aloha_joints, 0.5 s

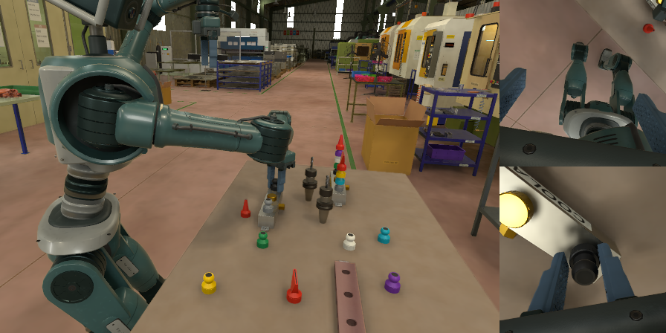R joints 79 6 -89 72 -101 87 -136, 494 26 50, 0 0 -100, -37 93 0, 31. L joints 157 39 -115 107 -37 98 -120, 314 160 416, 0 0 -100, 0 -100 0, 110. Torso joints 421. Base. Camera 108 -860 457, 30 89 -34, 95 -31 2
[2.739, 0.678, -1.999, 1.860, -0.646, 1.713, -2.092, 1.00, 1.380, 0.099, -1.547, 1.253, -1.754, 1.519, -2.368, 0.29, 0.421, 0.000, 0.000, 0.000]

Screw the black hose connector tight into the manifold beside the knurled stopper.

[2.738, 0.676, -1.998, 1.858, -0.646, 1.715, -2.093, 1.00, 1.369, 0.095, -1.527, 1.245, -1.770, 1.535, -2.264, 0.19, 0.421, 0.000, 0.000, 0.000]
